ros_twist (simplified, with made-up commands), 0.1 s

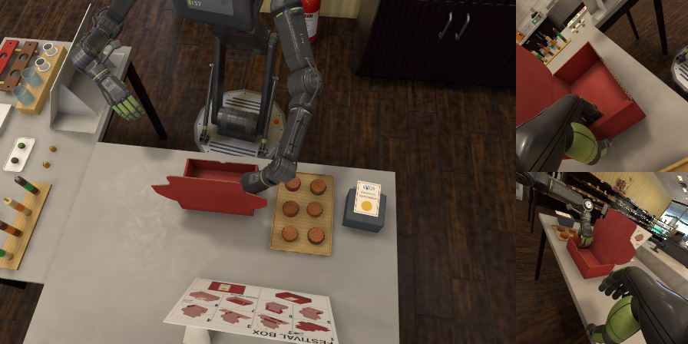R 430 -181 955, -3 32 -95, 63 74 23, 57, tips 15 11 124, 21 83 125, 4 83 125, -12 83 121, -27 85 109. L 567 274 816, 1 7 -100, -15 99 7, 12, tips 16 -35 123, 22 -62 125, 4 -62 124, -12 -63 120, -27 -62 109. Base. Camera 1043 466 2011, -41 -15 -90, -27 96 -4

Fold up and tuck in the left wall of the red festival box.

right_twist: {linear: {x: 0.000, y: 0.000, z: 0.000}, angular: {x: 0.00, y: 0.00, z: 0.00}}
right_gripper: {position: 0.057}
right_thumb: {thumb_x: 0.000, thumb_y: 0.000, thumb_z: 0.000}
right_index: {index_x: 0.000, index_y: 0.000, index_z: 0.000}
right_middle: {middle_x: 0.000, middle_y: 0.000, middle_z: 0.000}
right_ring: {ring_x: 0.000, ring_y: 0.000, ring_z: 0.000}
right_little: {little_x: 0.000, little_y: 0.000, little_z: 0.000}
left_twist: {linear: {x: -0.006, y: 0.001, z: 0.216}, angular: {x: 0.00, y: 0.00, z: 0.00}}
left_gripper: {position: 0.026}
left_thumb: {thumb_x: 0.000, thumb_y: 0.000, thumb_z: 0.000}
left_index: {index_x: 0.000, index_y: 0.000, index_z: 0.000}
left_middle: {middle_x: 0.000, middle_y: 0.000, middle_z: 0.000}
left_ring: {ring_x: 0.000, ring_y: 0.000, ring_z: 0.000}
left_little: {little_x: 0.000, little_y: 0.000, little_z: 0.000}
cmd_vel: {linear: {x: 0.000, y: 0.000}, angular: {z: 0.00}}
